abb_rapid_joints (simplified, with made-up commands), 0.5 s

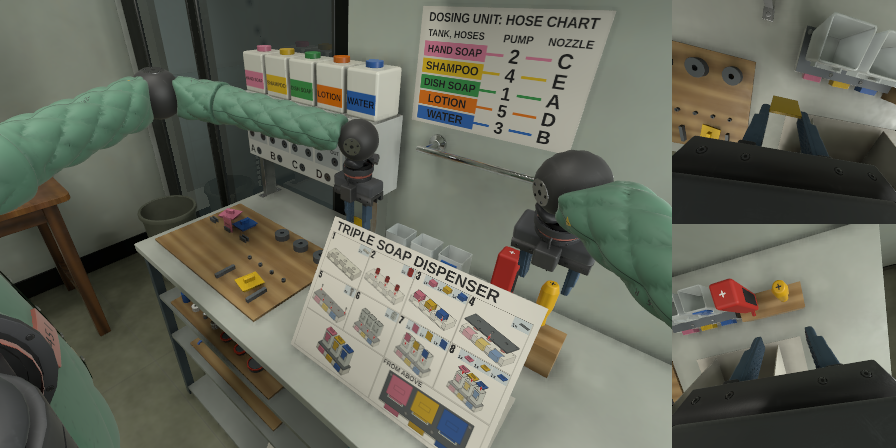R joints 91 66 -87 114 -103 80 -131, 766 -371 259, 33 1 -94, 1 -100 -1, 57. L joints 96 32 -100 101 91 -82 70, 782 49 189, 4 0 -100, 1 -100 0, 39. Torso joints 614. Base. Camera 163 -458 669, 62 58 -52, 68 -73 0
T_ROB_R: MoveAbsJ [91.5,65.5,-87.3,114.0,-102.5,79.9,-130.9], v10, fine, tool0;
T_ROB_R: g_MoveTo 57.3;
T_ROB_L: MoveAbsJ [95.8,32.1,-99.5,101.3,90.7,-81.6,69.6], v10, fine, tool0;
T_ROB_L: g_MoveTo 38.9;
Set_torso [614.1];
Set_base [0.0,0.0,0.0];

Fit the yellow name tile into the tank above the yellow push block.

T_ROB_R: MoveAbsJ [91.6,65.4,-87.2,114.1,-102.5,80.1,-130.7], v10, fine, tool0;
T_ROB_L: MoveAbsJ [94.3,19.0,-98.9,90.4,89.8,-80.8,72.1], v300, fine, tool0;
T_ROB_L: g_MoveTo 0.2;
Set_torso [612.8];
